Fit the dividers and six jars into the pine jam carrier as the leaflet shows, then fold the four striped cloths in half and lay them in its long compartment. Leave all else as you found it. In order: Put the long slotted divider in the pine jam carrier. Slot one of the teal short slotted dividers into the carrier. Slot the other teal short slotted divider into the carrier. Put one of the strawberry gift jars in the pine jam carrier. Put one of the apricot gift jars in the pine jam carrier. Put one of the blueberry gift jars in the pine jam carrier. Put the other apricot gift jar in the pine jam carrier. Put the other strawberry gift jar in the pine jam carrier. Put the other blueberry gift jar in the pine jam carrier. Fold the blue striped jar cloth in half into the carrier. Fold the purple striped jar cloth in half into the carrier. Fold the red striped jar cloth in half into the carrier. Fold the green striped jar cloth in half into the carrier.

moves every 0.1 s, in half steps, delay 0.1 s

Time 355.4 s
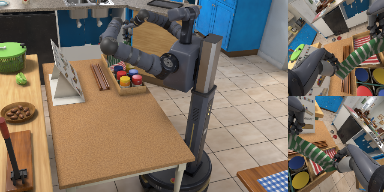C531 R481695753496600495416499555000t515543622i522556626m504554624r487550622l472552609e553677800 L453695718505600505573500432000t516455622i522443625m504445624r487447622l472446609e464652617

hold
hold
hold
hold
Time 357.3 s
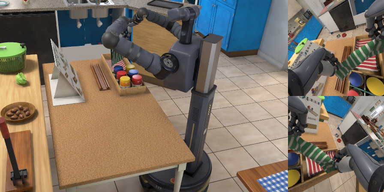C531 R479696764497600494408499538000t515543622i522556626m504554624r487550622l472552609e560681804 L459696726504600506585500447000t516455622i522443625m504445624r487447622l472446609e465647628

R494504532498482501500 L518504524500484500500
R494504532500482500500 L520502525500484500500e513478542
R493502535500484500500 L520502525498482501500
R495502534500484500500 L518502524500482500500
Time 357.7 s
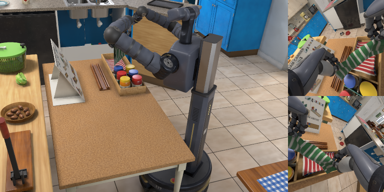C531 R477697771498600493404500526000t515543622i522556626m504554624r487550622l472552609e564683806 L463697731503600507591500458000t516455622i522443625m504445624r487447622l472446609e467644636

R495504534501484502500 L517504525500484500500
R492504534501482502500 L517504525500484500500
R492502534500482500500 L518502524500482500500
R492502534500484500500 L520502525500482500500
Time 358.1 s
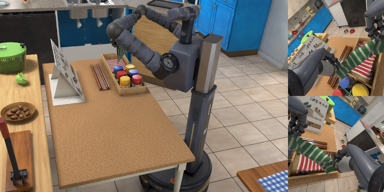C531 R476697778498600493401499513000t515543622i522556626m504554624r487550622l472552609e567685807 L467697736502600507595500470000t516455622i522443625m504445624r487447622l472446609e469641646

R494502532500484500500 L520502525500484500500
R494504532500482500500 L520504525500484500500
R494504532500482500500 L518504524500482500500
R494504532500484500500 L518504524500482500500
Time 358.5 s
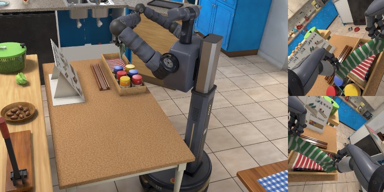C531 R475698785499600493400499501000t515543622i522556626m504554624r487550622l472552609e568687807 L471698742501600507598500482000t516455622i522443625m504445624r487447622l472446609e473640655

R494508529500484500500 L521508524500484500500
R497514527500484500500 L523514523500484500500e524496543
R500518521500484500500 L524518521500484500500
R502520517500482500500 L527520522500484500500
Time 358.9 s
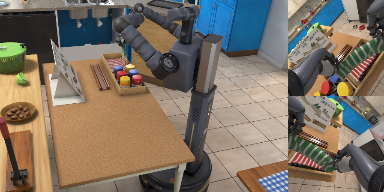C531 R474700792500600493401499488000t515543622i522556626m504554624r487550622l472552609e567688807 L475700747500600507600500495000t516455622i522443625m504445624r487447622l472446609e477639665

R502522517500482500500 L527522522500482500500
R499524517500484500500 L527524522500482500500
R500524516500484500500 L527526522500484500500e513522545
R500524516500482500500 L528524520500484500500e507532544
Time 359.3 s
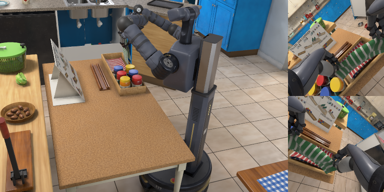C531 R474705795501600493403499476000t515544622i522556626m504554624r487550622l472552609e567691807 L481705752499600507600500508000t516455622i522443625m504445624r487447622l472446609e482641674

R502524517500482500500 L528524520500482500500e504540544
R500524516500484500500 L526524520500482500500e503544543
R498526513500486500500 L517526517500486500500e499546535
R492528509500488500500 L511528512500490500500e494546527
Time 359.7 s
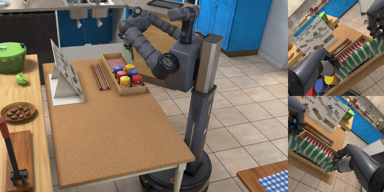C531 R474711799502600493407499464000t515544622i522555626m504554624r487550622l472552609e567694807 L487711756498600507598500520000t516455622i522443625m504445624r487447622l472446609e483649684

R484532500500492500500 L494532502501494502500e483548515
R475534493 L481536493501496502500e474548501
R469536490 L471536488e468548491
R467536487 L468536488e468548488
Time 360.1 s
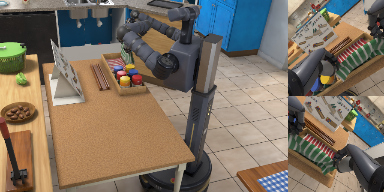C531 R470718799502600493409499459000t515544622i522555626m504554624r487550622l472552609e564696806 L485718756497600507597501525000t516455622i522443625m504445624r487447622l472446609e480659687

R465534488 L465534488
R465532488 L465532488
R465530488 L464530486e484506482
R465532488 L464530486e486502481
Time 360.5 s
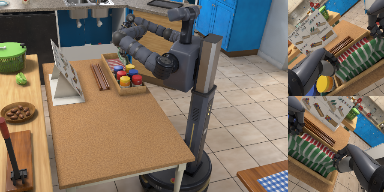C531 R463725796502600493409499459000t515544622i522555626m504554624r487550622l472552609e558699802 L477725754498600507597501525000t516455622i522443625m504445624r487447622l472446609e474667684

R464532486 L464530486e485508483
R464530486 L464532486
R464530486 L465532488
R464532486 L464532486
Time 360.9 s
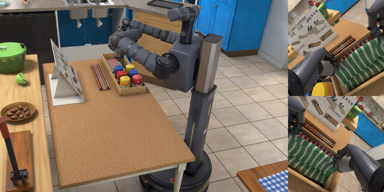C531 R455732794503600493409499459000t515544622i522555626m504554624r487550622l472552609e551701798 L470732751498600507597501525000t516455622i522443625m504445624r487447622l472446609e470668680

R465532488 L465532488
R467530489 L467532487
R471526488 L472526490
R478522490 L476520491
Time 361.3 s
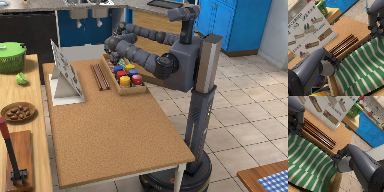C531 R447739791503600493409499459000t515544622i522555626m504554624r487550622l472552609e544702793 L462739749498600507597501525000t516455622i522443625m504445624r487447622l472446609e467672676

R485514495 L485514495
R490508498501500502500 L492508497e495512494
hold
hold
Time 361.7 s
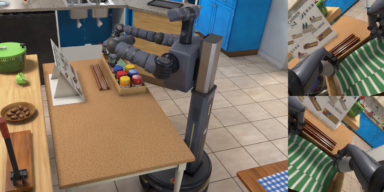C531 R444742790502600493409499459000t515544622i522555626m504554624r487550622l472552609e541703789 L459741748498600507597501525000t516455622i522443625m504445624r487447622l472446609e466675675

hold
hold
R502504499 L500504500
R503510500 L503510500
R504514502 L504514502
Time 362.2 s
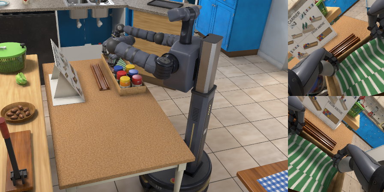C531 R445742790502600493409499459000t515544622i522555626m504554624r487550622l472552609e541703789 L459742748497600507597501525000t516455622i522443625m504445624r487447622l472446609e466675675

R504514502 L504516502
R503512500 L503512500
R503508500m500498500 L503508500
Rt501503499i499494498m500499500r500503500l500502500 Lt500497499i499505498m500499500r500498500l500498500
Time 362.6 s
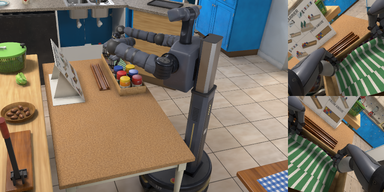C531 R445745790502600493409499459000t515544622i522555626m504554624r487550622l472552609e542705790 L460745748498600507597501525000t516455622i522443625m504445624r487447622l472446609e466677675

Rt500496501i499500499m500503501r500507500l500506500e500494503 L503500500t500506501i499500499m500496500r500494500l500494500
R501500502t500488502i499507500m500509501r501508499l500510500 Lt499514502i500495500m500492501r500493499l500493500
Rt500490502i499505500m500505501r500508500l501506500 L503500500t499512502i500496500m500495501r500493500l500494500
R503498500t500489501i500509500m500507500r500509500l500510500 Lt500511502i500493501m500494501r500492500l500493500
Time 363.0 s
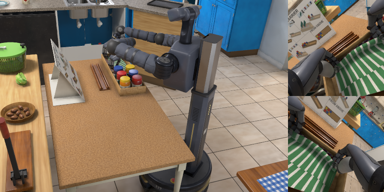C531 R446745790502600493409499459008t515536624i521559625m504560625r488557621l472559609e542704790 L460745748497600507597501525010t515464623i521440625m504439625r487441621l472440609e466677676

Ri500505500r500508501 L501498502t500506501m500495501l500493500
Rr500505500 L500498500i500497500
Rt500499500m500502500 Lm500496501
Lm500496500
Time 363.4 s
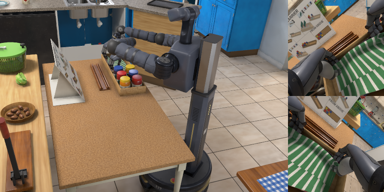C531 R446745790502600493409499459021t515528624i521565626m504564625r488566621l472568609e543704791 L461745748497600507597501525021t515472625i521435625m504436625r487434621l472432609e466677676

Rm500502501
hold
R500498500m500502501 L499498498m500496501
R499494498 L499494498
R499486498m500502500 L499486498m500496502
R500478500m500500499 L500480500
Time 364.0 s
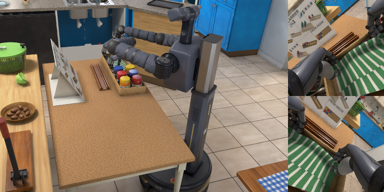C531 R446744790502600493409499459022t515528624i521565626m504566626r488566621l472568609e543704791 L461744748497600507597501525023t515472625i521435625m504433625r487434621l472432609e466677676

R503472500m500499500 L503474503m500501500
R506472500m500499500 L505472503498500501500m500503499
R510482499498500504500 L510480505498500504500
R516492500497502508500 L514492507497500508500
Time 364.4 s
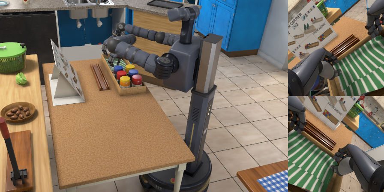C531 R446739790501600493409499459022t515528624i521565626m504566625r488566621l472568609e543702791 L461739748497600506597502525023t515472625i521435625m504434625r487434621l472432609e466675675

R521502500495502510500 L518500511495498510500
R524504500496502511500 L519504513496498511500
R524506500496502511500 L519506513496498511500
R523506499496502511500 L519506510496498511500
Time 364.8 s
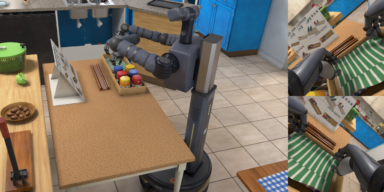C531 R451739790494599491408490461022t515528624i521565626m504566625r488566621l472568609e551706796 L465739751489599504596509525023t515472625i521435625m504434625r487434621l472432609e469674680

R519506497496502511500 L515506508496498511500e514514522
R514504498497500508500 L511504506497498508500e509520516
R510502499498500504500 L508504506e505522512
R507502499498500501500 L505502503500500503500e501516504
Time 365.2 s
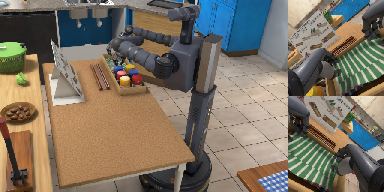C531 R454740790487598489409483462022t515528624i521565626m504566625r488566621l472568609e558710800 L467740752483598501595517527023t515472625i521435625m504434625r487434621l472432609e472677685

R503500500498500501500 Le501512504
hold
hold
hold
R498506504 L500506494
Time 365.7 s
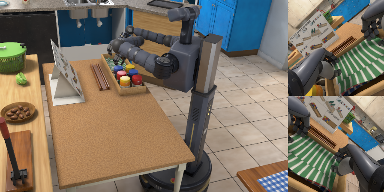C531 R455740790486598488409482462022t515528624i521565626m504566625r488566621l472568609e560711800 L468740753482598501595518527023t515472625i521435625m504434625r487434621l472432609e473679686

R498512510497500500500 L505512490503500500500e492520494
R498522513496500498500 L506522489504500502500
R499528511496500498500 L506528489504500502500
R501530507 L503528492
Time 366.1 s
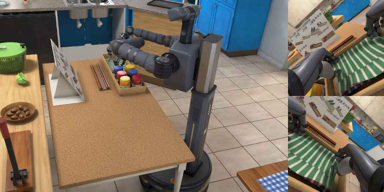C531 R454742792486598486409482462022t515528624i521565626m504566625r488566621l472568609e559712800 L469742751481598502595518527023t515472625i521435625m504434625r487434621l472432609e471682685

R500524503 L503524497e497524497
R500520500e500506500 L502520499
R499516498 L500516500
R500508500 L498510501
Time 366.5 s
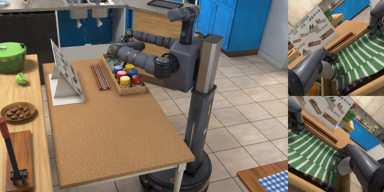C531 R454748793487598485409482462022t515528624i521565626m504566625r488566621l472568609e559714799 L469748750481598503595518527023t515472625i521435625m504434625r487434621l472432609e471687684

R502508499 L500508500
hold
hold
hold
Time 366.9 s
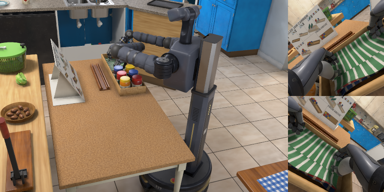C531 R454750793487598485409482462022t515528624i521565626m504566625r488566621l472568609e559715799 L469750750481598503595518527023t515472625i521435625m504434625r487434621l472432609e471688684

R502502499 L502502499
R502504499 L503504500
R504504502 L504504502e501512502
R504500502 L504502502e501516502
R507498502 L507500502e501518502
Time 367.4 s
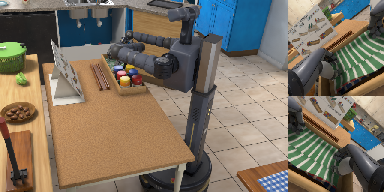C531 R455751793487598485409482462022t515528624i521565626m504566625r488566621l472568609e560715799 L470750750481598503595518527023t515472625i521435625m504434625r487434621l472432609e471689685

R507498502 L507498502e503518503
R507502502 L507500502e503516503
R505498503 L507500502e503512503
R507500502499500498500 L507500502e502520499
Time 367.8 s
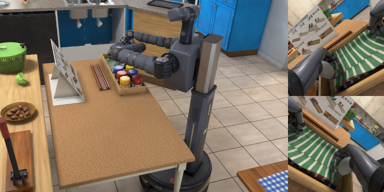C531 R456750793487598485409482462022t515528624i521565626m504566625r488566621l472568609e561715799 L471750751481598503595518527022t515472625i521435625m504434625r487434621l472432609e471692685

R507498502 L507498502e502520499
R507500502 L506500500e504512505
R507502502 L507502502e503502503
R505500503 L505500503
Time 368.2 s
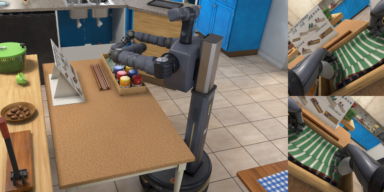C531 R458750794487598485409482463022t515528624i521565626m504566625r488566621l472568609e562715800 L472750751481598503595518527022t515472625i521435625m504434625r487434621l472432609e472696685

R504500502 L504500502
R503500500 L503500500
hold
hold
R498498501505500490500 L499496496504500489500e489490488
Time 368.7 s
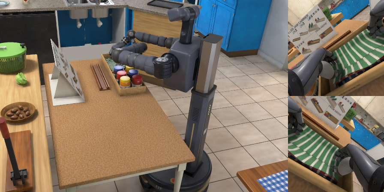C531 R458750794487598485409482462022t515528624i521565626m504566625r488566621l472568609e563715800 L473750752481598503595518527022t515472625i521435625m504434625r487434621l472432609e472695686

R493494501508498479500t500503500i500497500m500497500r500497500l500497500 L495494494507502478500t500497500i500503500m500503500r500503500l500503500e480480477
R487492498511498477500t500504499i500497499m500499499r500494500l500494500 L489494494507502475500t500495499i500502500m500501500r500506500l500506500e476480470
R488496495510498478500t500502500i500496500m500497500r500498500l500497500 L489498494507502478500t500496500i500503500m500503500r500503500l500503500
R490500495507498483500t500501500i500499500m500499500r500495500l501495500 L490500495505502482500t500497499i500501500m500501500r500505500l500504500
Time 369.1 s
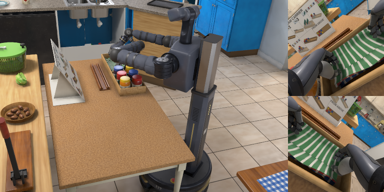C531 R458750794499599490408495461017t515531624i521563625m504564625r488563621l472565609e557711799 L473750751493600507596505527018t515469624i521437625m504436625r487437622l472435609e469692682

R492504497505498490500t501505499i500497499m500498500 L493504498504502489500t501493498i500504499m500502499l500503500
R496508498503500495500t501500500i500499500m500499500r500499500l500501500 L496508498500500494500t500499500i500501500m500501500r501500500l501500500
R499506498t500504499i500497499r500502500l500502500 L500508500t500496499i500503499m500501499r500498500
R501504502t499500501i500500501m500498500 L501504502t500492498i500504499m500502500r500502500l500502500
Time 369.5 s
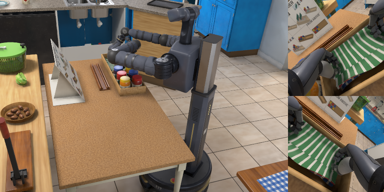C531 R456751794508600494408505460012t516534623i521560625m504562625r488559621l473561609e551708796 L471750750502600510597495526010t516464623i521440625m504438625r488441622l472439609e466693678

R504502502t500502500i500499500m500499500r500496500l500496500 L504502502t500501500i500499500m500500501l500504500
R507500502t500499501i500501501m500499500r500501500l500501500 L506500500t500499500i500501500m500501500r500503500
R507500502i500501500r500501500l500501500 L507500502t499507502i500498501m500501500r500497500l500497500
R507500502l500502500 L507500502
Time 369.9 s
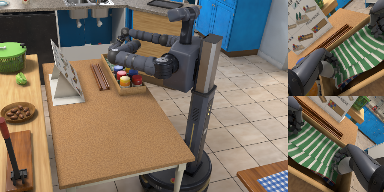C531 R457751794508600494408505460010t515535624i521559625m504561625r488559622l472561609e552709797 L472751751502600509596495526007t515462623i521441625m504439625r488443622l473441609e467694678

R507500502 L507500502t500504501
R507500502 L507500502
R507500502 L507500502
R507500502 L507500502
